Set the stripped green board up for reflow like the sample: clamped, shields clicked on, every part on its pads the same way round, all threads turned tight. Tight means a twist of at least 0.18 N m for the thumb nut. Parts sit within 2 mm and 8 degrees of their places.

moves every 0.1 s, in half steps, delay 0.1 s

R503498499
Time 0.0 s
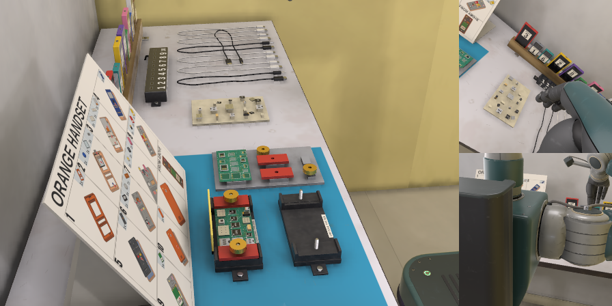C532 R544586541501600500400501490096t515488623i521606624m504606625r487607622l472604602e597568615

R503494499
R503480499e504482501
R501462496e502464501
R501446496e502450501
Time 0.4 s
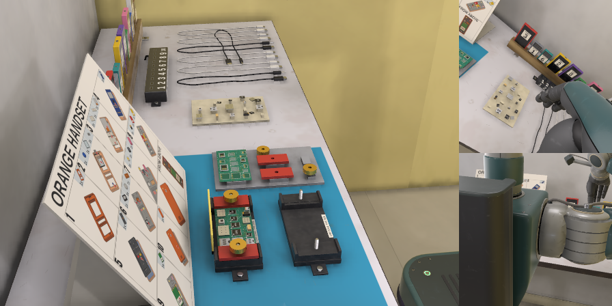C532 R544583541501600500400501490096t515488623i521606624m504606625r487607622l472604602e597567615

R503442497e502448501
R503442499e502448501
R503448499e502452501
R503462497e507456505
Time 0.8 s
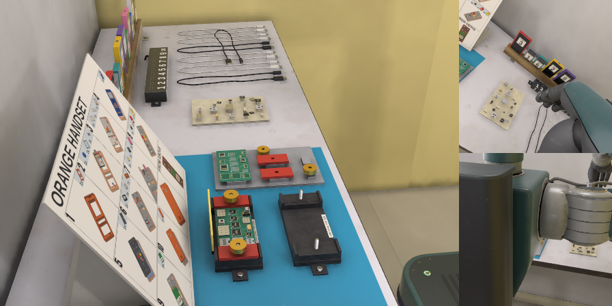C532 R544572541501600500400501490096t515488623i521606624m504606625r487607622l472604602e597557614

R503480497e508472507
Re505492504
hold
hold
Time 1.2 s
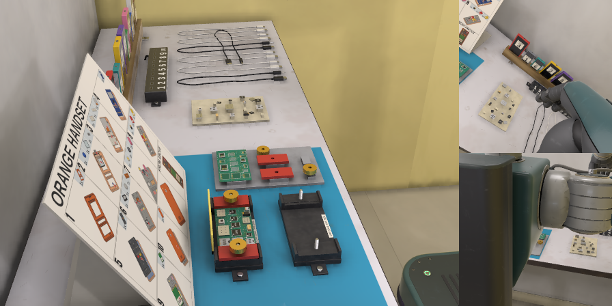C532 R544568541501600500400501490096t515488623i521606624m504606625r487607622l472604602e597551615

hold
hold
B503504500
B508513500
B516524500
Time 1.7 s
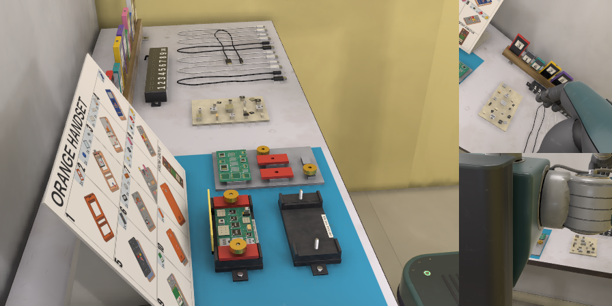C532 R544568541501600500400501490096t515488623i521606624m504606625r487607622l472604602e597551614

B523536500
B529545501
B533552501
B536555501
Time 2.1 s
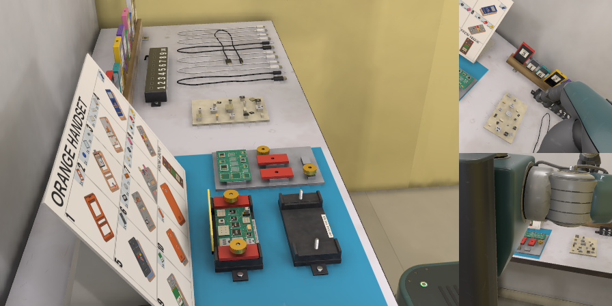C532 R537568527501600500400501490096t515488623i521606624m504606625r487607622l472604602e589551600

B538557500
B538557500
B535554500
B532549500
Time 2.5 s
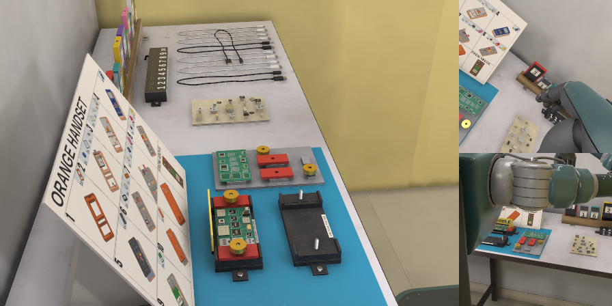C532 R524568503501600500400501490096t515488623i521606624m504606625r487607622l472604602e577551577

B527542500
B522533500
B514523500
B507511500
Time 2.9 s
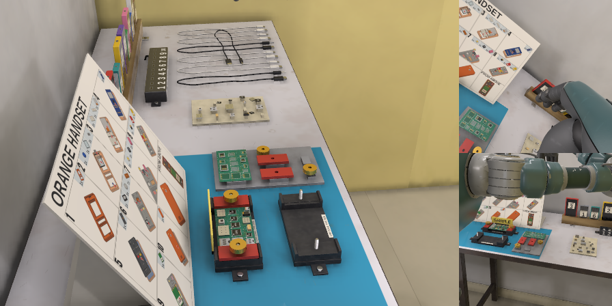C532 R514568484501600500400501490096t515488623i521606624m504606625r487607622l472604602e568551558

hold
hold
hold
hold
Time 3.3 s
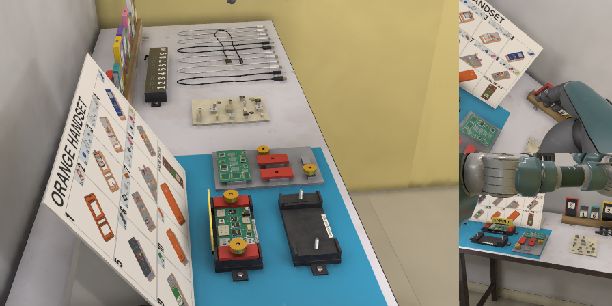C532 R513568482501600500400501490096t515488623i521606624m504606625r487607622l472604602e567551555

hold
hold
hold
hold
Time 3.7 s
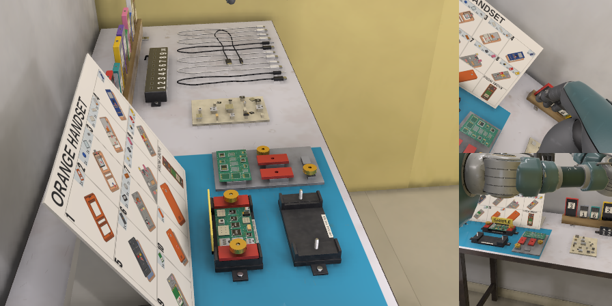C532 R513568481501600500401501490096t515488623i521606624m504606625r487607622l472604602e566551555

hold
Rr500497501
Ri501500500m501500500r500476499l501488505
Ri502500500m502500500r501442481l505457504
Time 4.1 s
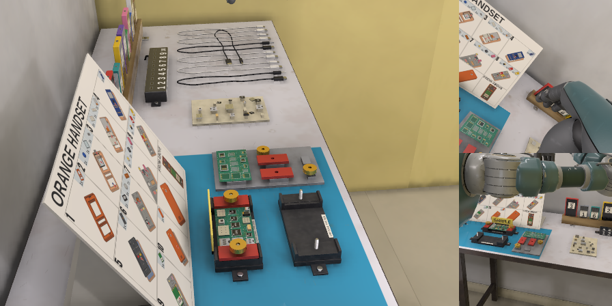C532 R513568481501600500400501490096t515488623i521606624m504606625r487606622l472604602e566551555

Ri502500500r502440455l507437480
Rr502462451l505450456
Rl503478458
Rr501499488
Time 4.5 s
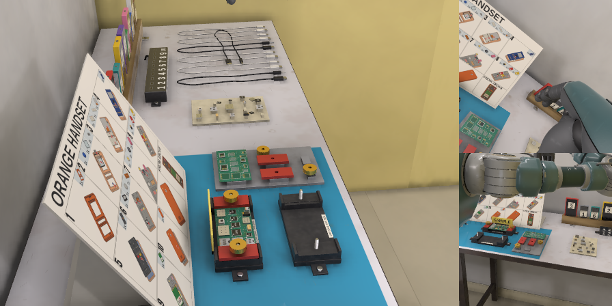C532 R513568481501600500400501490096t515488623i523605624m506606625r489541582l478540585e566551555

hold
R503504499499500497500t500503501i501493501m500496500r501501495l500501495
R505520509497500492500t500509501i501488501m500491500l500501496
R506542522493500484500t500511501i500486501m500488500
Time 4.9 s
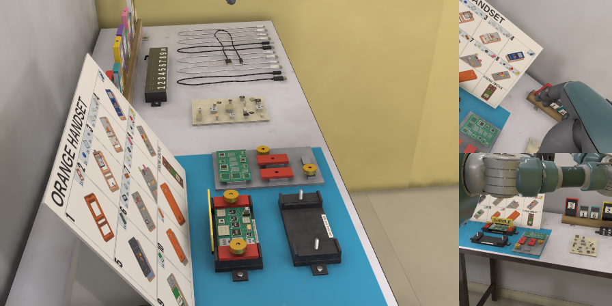C532 R513568481501600500401501490096t515488623i523604625m506606625r490540569l479538562e566551555

R509566538489500474500t500511500i500495500m500488500
R509584547483502467500t500505500i500496500m500495500
R511598554481502462500t500505500m500495500
R510602556481502460500t500507501i500497500
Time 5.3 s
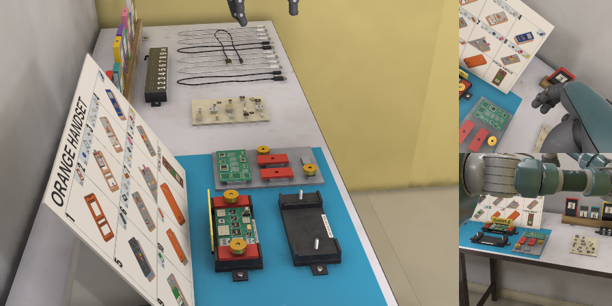C532 R514581488518598493402517490076t515501624i524592626m506592625r491540566l479539559e573555560

R510598551482500463500t500501500i499500500m501499500
R511584543485500468500t500504500i500498500m500498500
R508564533488502476500t500499500i500499500m500499500
R506542522491502484500
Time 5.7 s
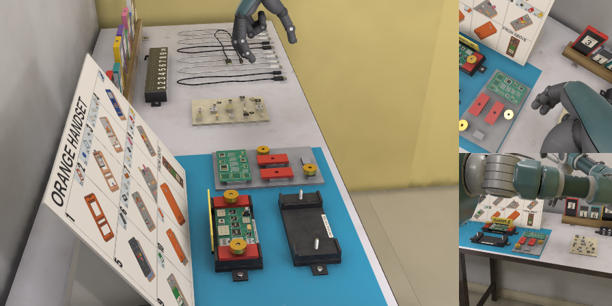C532 R517600498542589481409540487070t515505625i523590626m506590625r491540566l479539559e582559564

R504520510i500501500
hold
hold
hold
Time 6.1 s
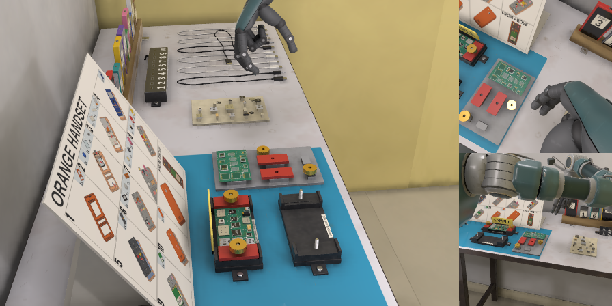C532 R518605501549584477413546486070t515504625i524589626m506589625r491540566l479539559e583560565

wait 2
R504498495
hold
R503498497
hold
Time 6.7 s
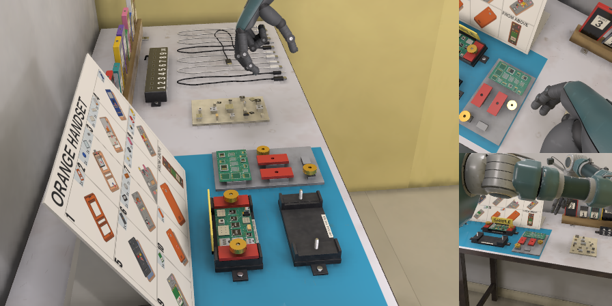C532 R518605501548584477412546486070t515504625i524589626m506589625r491540566l479539559e583560565

hold
R503518499
R501538498
R501562498
R501570498e501512498
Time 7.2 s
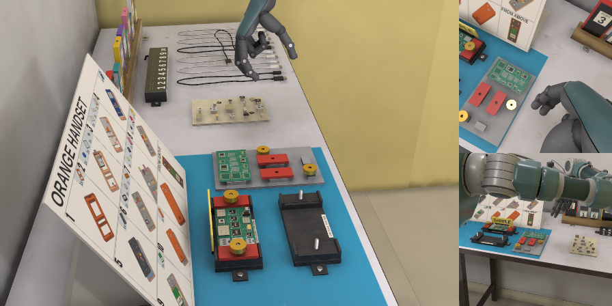C532 R518610501548584477412546486070t515504625i524589626m506589625r491540566l479539559e583561565

R503564499
R501546498
R501524498
R501508498
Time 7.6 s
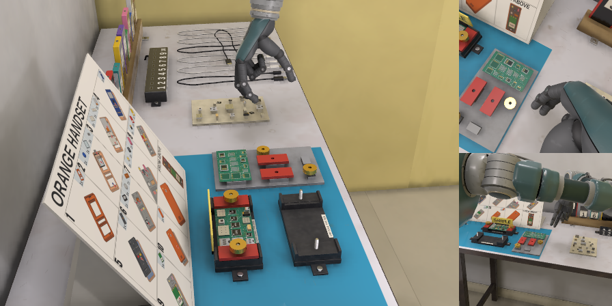C532 R518622501549584477413546486070t515504625i524589626m506589625r491540566l479539559e584563565

hold
R503498497
hold
R498498488502498505500
R488498471506498513500
R474496447510500523500
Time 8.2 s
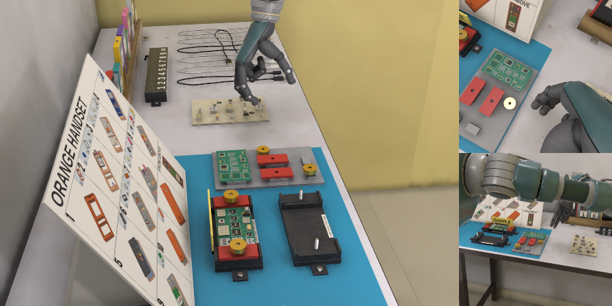C532 R518622501548585477412545486070t515504625i524589626m506589625r491540566l479539559e583564564

R461496424516502535500
R452496404521500545500
R445498390523500550500
R447514395521500549500
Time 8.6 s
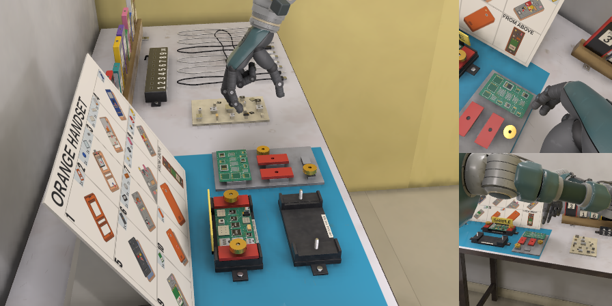C532 R510622487528595487404526489070t515504625i524589626m506589625r491540566l479539559e575568559

R456544409517500543500
R472574441513500531500
R488592471e494544467
R498588495e506532485
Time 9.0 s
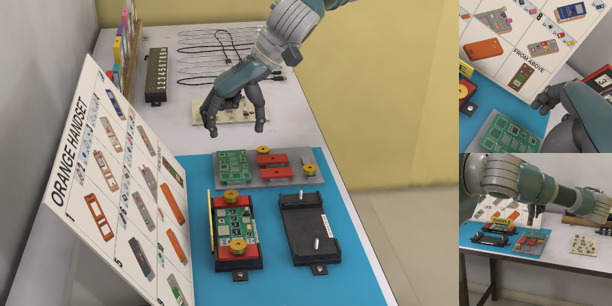C532 R499630470499600499400499490070t515504625i524590626m506589625r491540566l479539559e565579546

R502568501e507524492
R502542501e506518496
R503518499e503506499
R503504499
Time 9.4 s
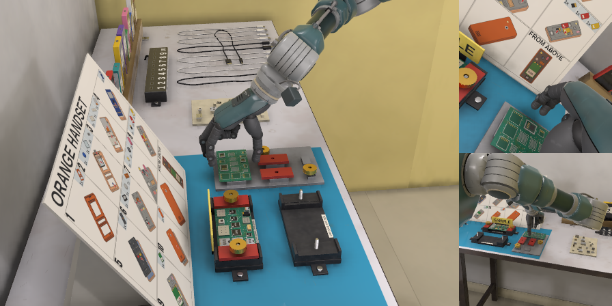C532 R499644469498600500400497490070t515504625i524590626m506589625r491540566l479539559e566584544

hold
hold
R500510500
R500520500500502500500
R501524498
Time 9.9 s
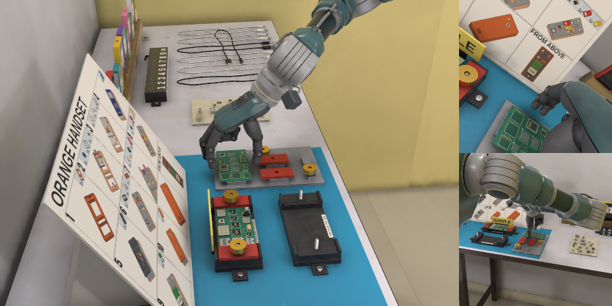C532 R498645469497600500401497490070t515504625i524590626m506589625r491540566l479539559e566585543

R501518498
R501510498
hold
hold
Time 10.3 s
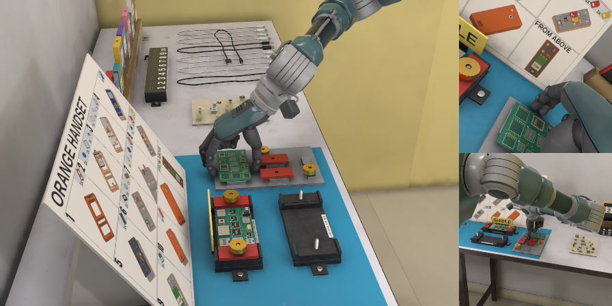C532 R498649469497600499400497491070t515504625i524590626m506589625r491540566l479539559e566586542

Rt500501500i500498500m500497500
Rt500507500i500492500m500492500
Rt500510500i500490500m500495500
Ri500496500m500495500
Rt500504500m500499500
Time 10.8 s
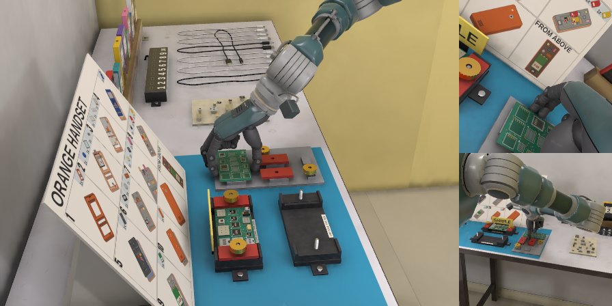C532 R498649469498600499400498491062t515506625i524583626m506583625r491540566l479539559e566586542

Rt500502500i500499500m500498500r500500499l500500499
R500500500r500500497l500500498
R503490499t500503500i500497500m500497500l500500497
R503480499t500504500r499500497
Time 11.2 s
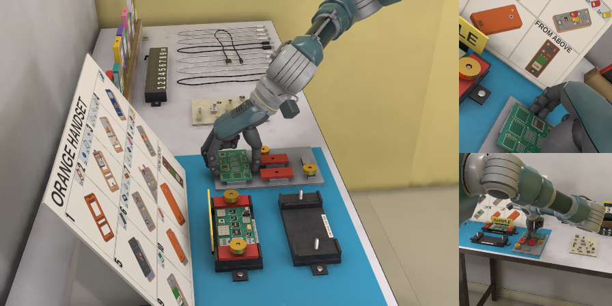C532 R498649469498600499400498491061t515507625i524582626m506582625r491540565l479539558e566586542

R503480499r499500497l500501498
Rt500505500r500501498
Rt500504500i500497500m500497500
R501498498t500504500i500497500m500497500r500501499l501500499
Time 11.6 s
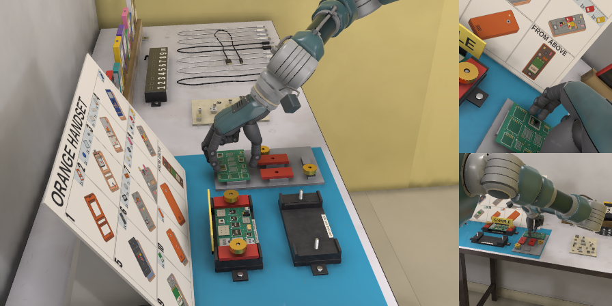C532 R498646469497600499400497491055t515510625i524580626m506580625r490541561l478540556e566585543

Ri500499500m500499500r500499505l501499504
Rt500504500i500499500m500499500r500499504
Rt500501500i500501500m500501500r500500502l500500502
Rr500500502l500500501
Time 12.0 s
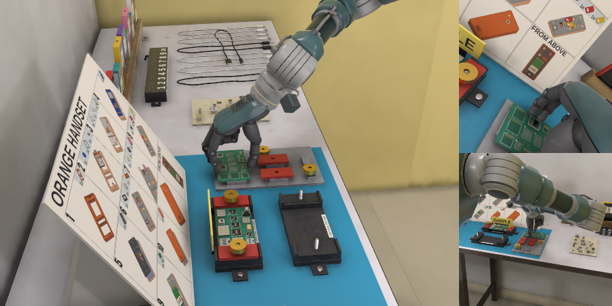C532 R498646469497600500400497491049t515514625i524578626m506578625r490540565l479539558e566585543

R503494499t500495500i500506500m500507500r500500501
R503484497t500490500i500511500m500511500
R503482497
hold
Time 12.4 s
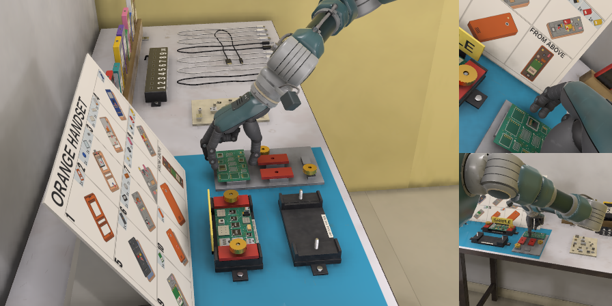C532 R498644469497600500400497491063t515508625i524586626m506586626r490540566l479539559e566585543

hold
R503498499
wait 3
R496510499500498500500
R494522500
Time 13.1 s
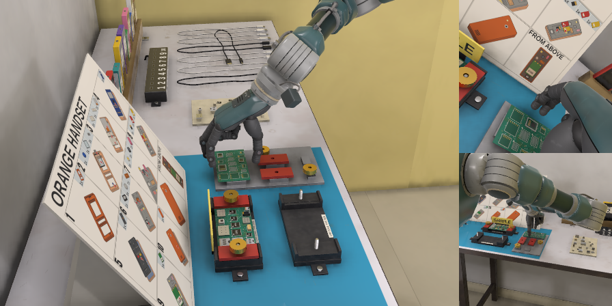C532 R499644469497600500400497491069t515505625i524589626m506589625r490540566l479539559e566585543

R496528500500498500500
R500524500
R501514498
hold
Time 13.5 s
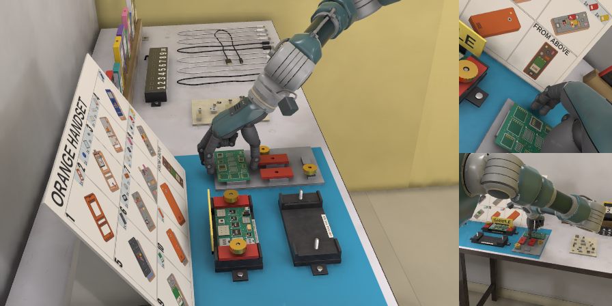C532 R497649469498600499401498490069t515505625i524589626m506589625r490540566l479539559e567586543

hold
Rt500502500i500498500m500497500
Rt500508500i500492500m500492500
Rt500501500i500500499m500499500
Rt500507500i500499500m500498500r500500498l500500499
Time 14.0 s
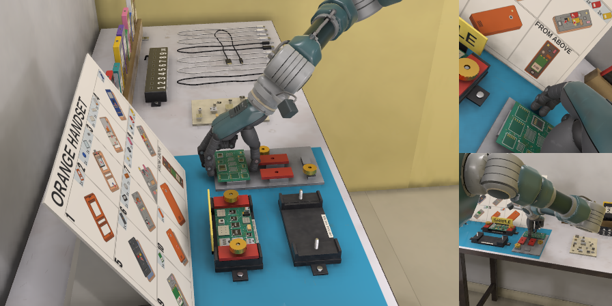C532 R497649469498600499401498490067t515505625i524586626m506586626r490540566l479539559e566587542

Rt500508500i500499500m500499499r500500497l500500497
hold
Rm500498500r500500497l501500497
Rt500507500i500498500m500497500r500500497l501501498
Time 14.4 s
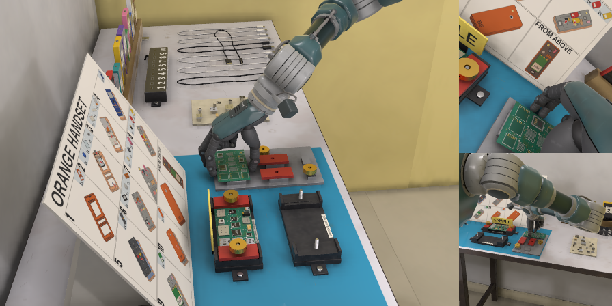C532 R498649469498600499401498490061t515508625i524584625m506584625r490540563l479539557e566587542

R501498498l500501498
R503488499i500498500r500501498
R503480499i500498500l500501499
R503480499m500497500
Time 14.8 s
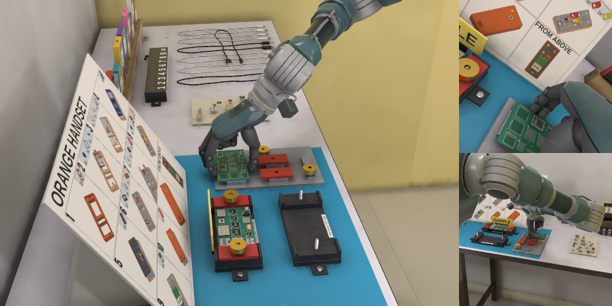C532 R497649469498600499401498490059t515510625i524584625m506583625r490540560l479540554e566586542

Rt500505500i500497500m500496500r499501499
Ri500496500
Rt500499500i500498500m500499500r500499507l500498506
Rt500498500i500499500l501498506
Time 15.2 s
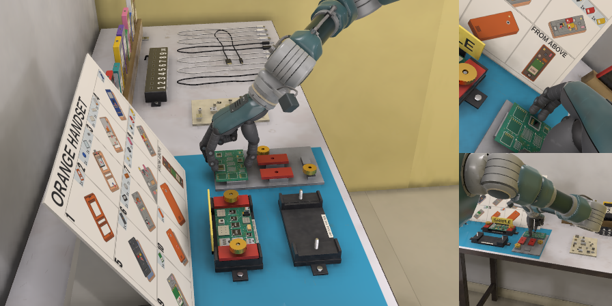C532 R498646469497600499401497490047t515517625i524580625m506578625r490542559l479541554e566586543

Rl500499505
Rt500498500i500501500m500501500l500500501
R501488503t500493500i500506500m500507500
R501474507t500490500i500510500m500510500
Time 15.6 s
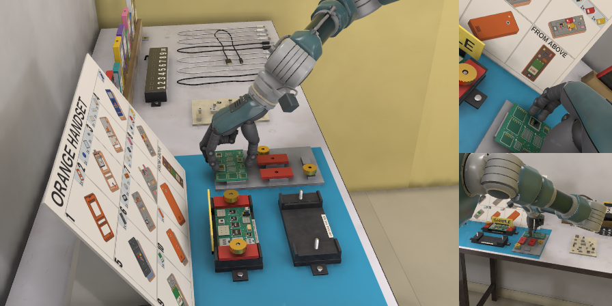C532 R498646469497600499401497490049t515515625i524579625m506579625r490540566l479539560e566586543

R500476515i500508500
R499494519
R500506517
hold
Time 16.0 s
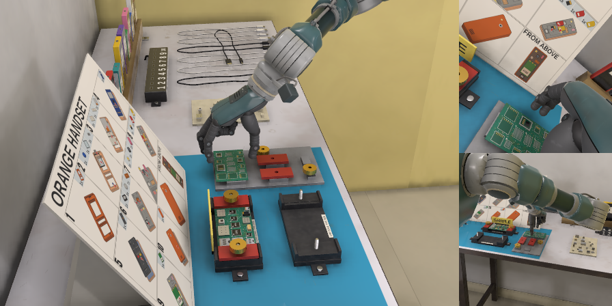C532 R497643472497600499401497490068t515505625i524588626m506588625r490540566l479539560e567584545

hold
hold
R498512499
R496526500502502501500
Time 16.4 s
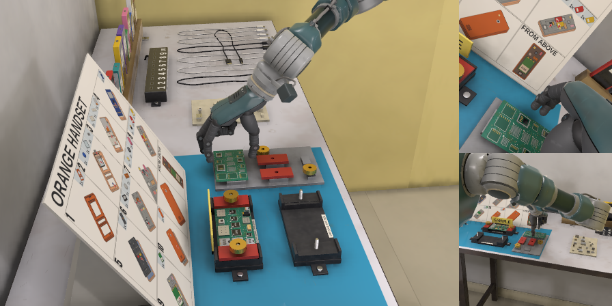C532 R497644473497600499401497490069t515505625i524588626m506589625r490540566l479539560e568584546

R497532501
R499524497
R501514498
hold
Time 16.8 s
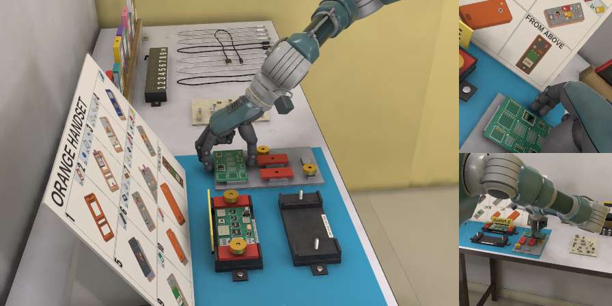C532 R496649473497600500400497491069t514504625i524588626m506589625r490540566l479539560e568586544

R503504499500502500500
Rt501503500i500498500m500497500
Rt501508500i500492500m500495500
Rt501510500i500496500
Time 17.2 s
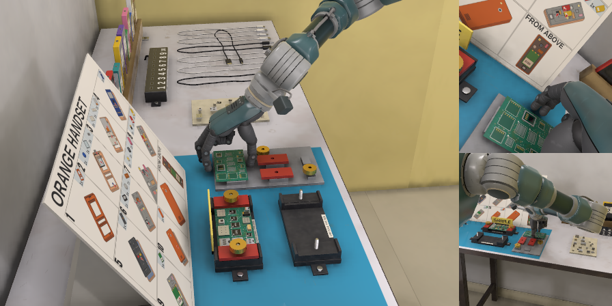C532 R496649473498600500400498492068t514505624i524587626m506587625r490540566l479539560e568586544

Rt501505500i500495500m500495500
Rt501505500i500496500m500495500
Rt501505500m500495500
Rt501501500
